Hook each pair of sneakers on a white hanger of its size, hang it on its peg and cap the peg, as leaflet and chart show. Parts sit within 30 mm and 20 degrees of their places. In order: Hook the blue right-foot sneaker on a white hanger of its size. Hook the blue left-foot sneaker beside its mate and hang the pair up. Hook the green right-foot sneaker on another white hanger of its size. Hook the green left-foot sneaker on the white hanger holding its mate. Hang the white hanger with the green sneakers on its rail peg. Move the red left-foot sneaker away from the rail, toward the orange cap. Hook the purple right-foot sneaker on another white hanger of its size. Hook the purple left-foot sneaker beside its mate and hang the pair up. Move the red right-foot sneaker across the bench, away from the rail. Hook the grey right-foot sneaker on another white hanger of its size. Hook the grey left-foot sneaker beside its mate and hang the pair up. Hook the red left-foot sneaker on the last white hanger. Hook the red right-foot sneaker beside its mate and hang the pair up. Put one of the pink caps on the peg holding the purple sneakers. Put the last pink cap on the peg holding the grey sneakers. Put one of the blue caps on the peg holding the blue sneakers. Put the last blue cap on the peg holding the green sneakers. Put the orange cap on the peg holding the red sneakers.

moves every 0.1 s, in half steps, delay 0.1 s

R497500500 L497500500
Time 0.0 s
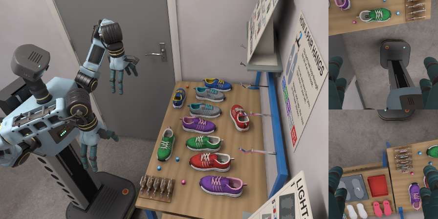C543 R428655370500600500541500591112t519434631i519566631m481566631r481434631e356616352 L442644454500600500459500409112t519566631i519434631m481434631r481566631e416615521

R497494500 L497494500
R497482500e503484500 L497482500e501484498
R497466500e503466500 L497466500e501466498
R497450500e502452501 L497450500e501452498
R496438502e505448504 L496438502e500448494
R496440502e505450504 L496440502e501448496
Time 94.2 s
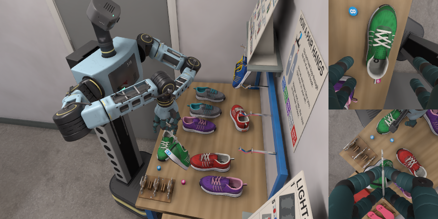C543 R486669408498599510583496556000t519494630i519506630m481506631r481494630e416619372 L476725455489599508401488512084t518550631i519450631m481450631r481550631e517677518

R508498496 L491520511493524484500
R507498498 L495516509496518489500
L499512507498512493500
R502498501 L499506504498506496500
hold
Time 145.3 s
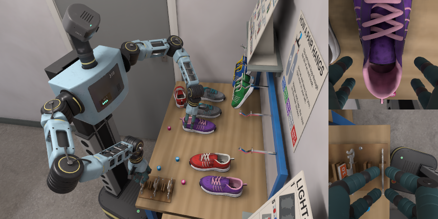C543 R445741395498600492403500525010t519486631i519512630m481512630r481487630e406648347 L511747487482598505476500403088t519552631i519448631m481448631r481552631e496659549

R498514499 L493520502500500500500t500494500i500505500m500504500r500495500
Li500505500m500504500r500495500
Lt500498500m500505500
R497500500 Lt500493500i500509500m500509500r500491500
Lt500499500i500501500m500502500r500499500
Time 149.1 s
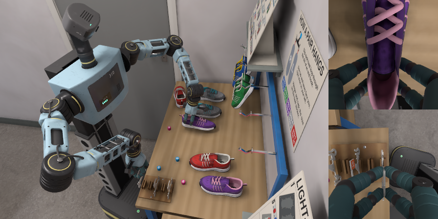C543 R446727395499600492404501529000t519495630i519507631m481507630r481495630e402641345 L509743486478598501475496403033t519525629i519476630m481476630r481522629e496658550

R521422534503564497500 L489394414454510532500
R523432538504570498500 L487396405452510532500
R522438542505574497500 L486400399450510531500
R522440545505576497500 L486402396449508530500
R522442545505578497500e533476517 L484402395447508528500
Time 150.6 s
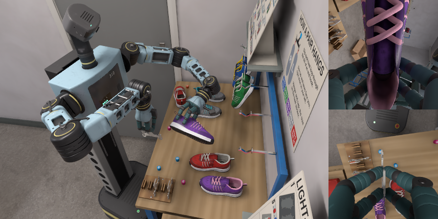C543 R463683421499600505542496590000t519495630i519507631m481507630r481495630e419622357 L498680420432527432491405471033t519525629i519476630m481476630r481522629e504666528

R542446533506562502500 L471464441463496510500
R544454529506550502500 L471484460471496509500
R540462526504538501500 L474496475478496507500
R533474520503526500500 L478506486
R522482514503514500500 L484508494493498502500
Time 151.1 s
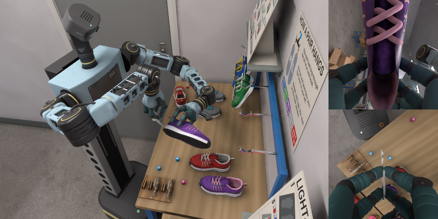C543 R473671429499600510578494562000t519495630i519507631m481507630r481495630e425615365 L493673408432503427499400497033t519525629i519476630m481476630r481522629e501674520

L488506498
R500496503500502500500
hold
hold
hold
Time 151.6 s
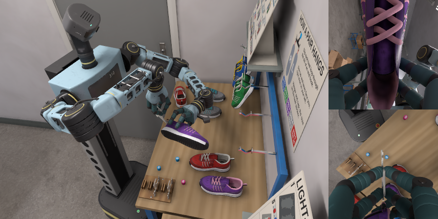C543 R477669431500599511582494557000t519495630i519507631m481507630r481495630e427615367 L491674407433500426501400500033t519525629i519476630m481476630r481522629e500676519

L497500503
L496502505
L495504503500498500500
L495504503
L495504503502500501500
L496504502
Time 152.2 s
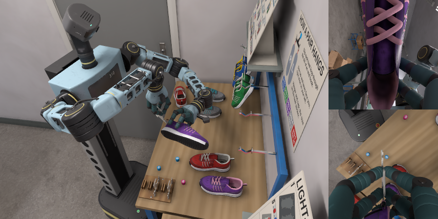C543 R477669431500599510582494557000t519495630i519507631m481507630r481495630e427615367 L491675408433500425501400500033t519525629i519476630m481476630r481522629e500676520

hold
hold
hold
L496500502
hold
L496502502t500482494i500531485
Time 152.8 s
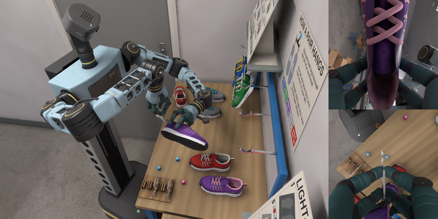C543 R477669431500599510582494557000t519495630i519507631m481507630r481495630e427615367 L490675408433500426501400499033t519525629i519476630m481476630r481522629e500676520

L497504500
L497506500
L497506500
L497506500
L497504500
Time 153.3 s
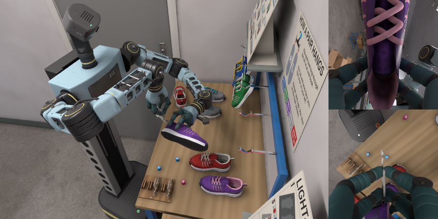C543 R477669431500599510582494557000t519495630i519507631m481507630r481495630e427615367 L490677408433500426501400499032t518525629i519476630m481476630r481522629e500677520

hold
Rt500523486i500462468 L496500502
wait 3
L496504499
L496508499
L497514500500498500500
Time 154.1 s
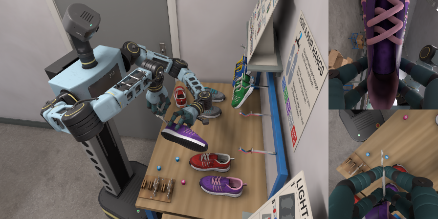C543 R477669431500599511582494557000t519495630i519507631m481507630r481495630e427615367 L490678408433500426501400499032t518525629i519476630m481476630r481522629e499677521

L497516500
L497518500
L497516500500500500500
L497518500506500505500
L497520500517500511500
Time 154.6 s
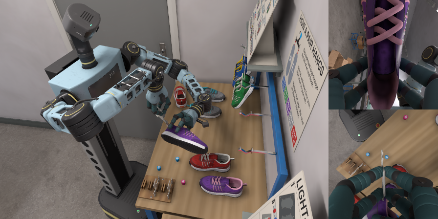C543 R477669431500599511582494557000t519495630i519507631m481507630r481495630e427615367 L490681408434500425502400499032t518525629i519476630m481476630r481522629e499679520

L496526502532500522500
L496530505545500530500
L492534509556500539500e516472500
L490534512563500543500
L486534517566500546500
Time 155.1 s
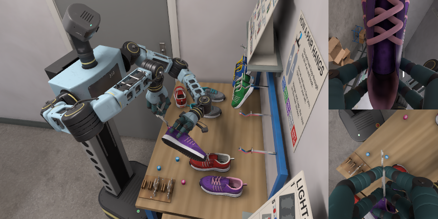C543 R477669431500599510582494557000t519495630i519507631m481507630r481495630e427615367 L490688409433507426520406473032t518525629i519476630m481476630r481522629e500676521

L483532520568502547500
L481528523566502546500
L479524524565502544500
L480520527560500541500
Rt500522487m500464470r500534474 L480516527557500538500
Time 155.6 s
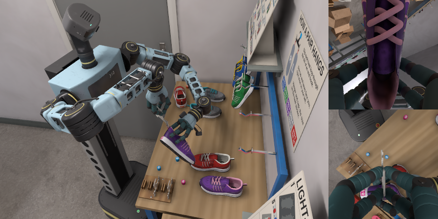C543 R477669431500599510582494557000t519495630i519507631m481507630r481495630e427614367 L486695413428518433548444433032t518525629i519476630m481476630r481522629e503670521

L479510524550500534500
L482506521545502530500
L486504517536502525500
L488502514529502519500t500486496i499524490m499525490r499476490
Lt500495499i500508498m500509498r500492498
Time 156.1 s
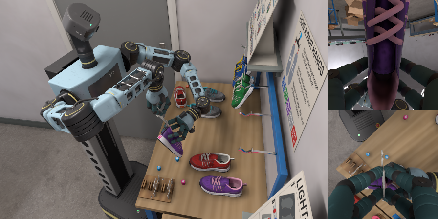C543 R477669431500599510582494557000t519495630i519507631m481507630r481495630e427614367 L483698419422522441557488419032t518525629i519476630m481476630r481522629e504667522

L493500505507500504500t500501500i500499500m500499500r500501500
L496500502502500501500t500503500i500497500m500497500r500503500
Lt500504500i500496500m500496500r500504500
Lt500515501i500485500m500485500r500516500
Lt500518501i500483500m500483500r500519500
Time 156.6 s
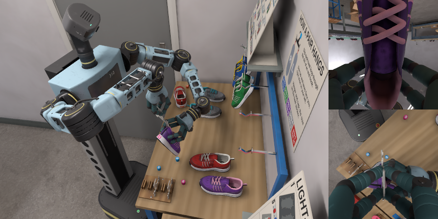C543 R477669431500599510582494557000t519495630i519507631m481507630r481495630e427614367 L482699420421522443558497418041t518529629i519472630m481472630r481527630e504666522

Lt500511501i500487501m500488501r500514501
L497498500t500502501i500495501m500496501r500505501
Li500500501
hold
Li500501500
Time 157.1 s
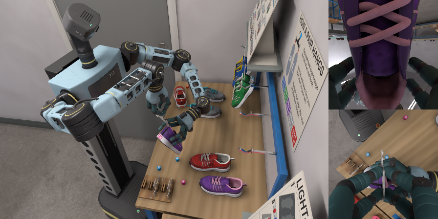C543 R477669431500599511582494557000t519495630i519507631m481507630r481495630e427615367 L482699420421522443558497418070t518543631i519457631m481458631r481542631e504666522

hold
hold
L502498504
L509496508
L523492517
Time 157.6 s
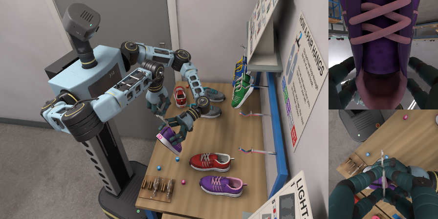C543 R477669431500599511582494557000t519495630i519507631m481507630r481495630e427615367 L482699420421522443558497418068t518542631i519458631m481458631r481542631e504666522

L533488526m500499500r500501500
L544484535
L552482541
L551484538
L541486532e505484507
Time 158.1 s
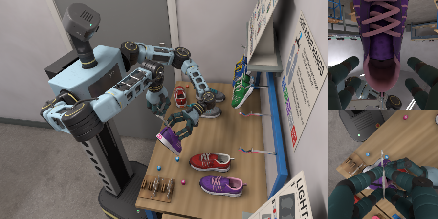C543 R477669431500599511582494557000t519495630i519507631m481507630r481495630e427615367 L491696426421522443558497418068t518542631i519458631m481458631r481543631e504664526

L529490522
L517492514
hold
L500498503
hold
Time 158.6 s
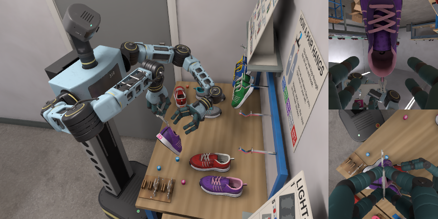C543 R477669431500599511582494557000t519495630i519507631m481507630r481495630e426615367 L498694431421522443558496418068t518542631i519458631m481458631r481543631e505662527

hold
hold
B500500498
B500499495
B501499493
B501499495
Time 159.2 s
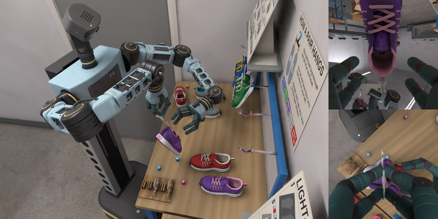C543 R476669430500599511583494556000t519495630i519507631m481507630r481495630e426615367 L497694430420522444557496418068t518542631i519458631m481458631r481543631e505662526

hold
B500500499
hold
B500500498
B500499497
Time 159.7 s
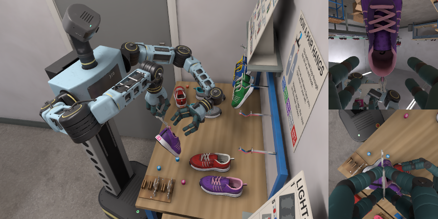C543 R476669429500599511583494555000t519495630i519507631m481507630r481495630e425615366 L497694429420522445556496417068t518542631i519458631m481458631r481543631e506662525

B500499497
B500499497
B500499496
R497498500 L497498500 B500499495
B500500495
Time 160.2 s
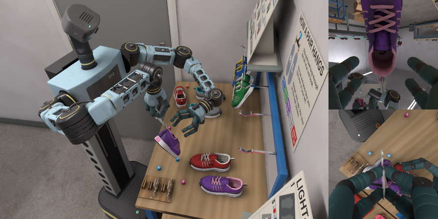C543 R475669427500599511584494554000t519495630i519507631m481507630r481495630e423615365 L496694427419522446555497417068t518542631i519458631m481458631r481543631e506662523

B501499494
B501499494
B500499494
B500499493
B501499492
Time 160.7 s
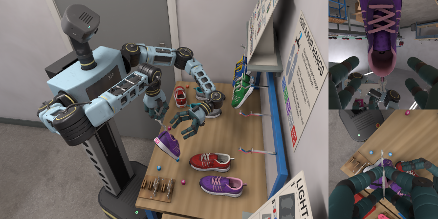C543 R474669425500599511585494552000t519495630i519507631m481507630r481495630e421615364 L495694424418522448553497415068t518542631i519458631m481458631r481543631e507662520

B501499492
B500498492
B500498492
B501499492
B501499492
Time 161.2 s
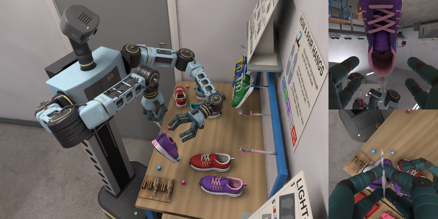C543 R472669422500599511587494550000t519495630i519507631m481507630r481495630e417615363 L493694420416522450550496414068t518542631i519458631m481458631r481543631e509662516

B501499491
B500498491
B500498491
B501499492
B501499491
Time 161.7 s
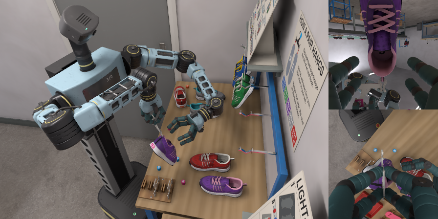C543 R471669418501599511588494547000t519495630i519507631m481507630r481495630e414615361 L492694416415522453547496412068t518542631i519458631m481458631r481543631e510662511

B501498491
B500498491
B500499492
B501499492
B501499492
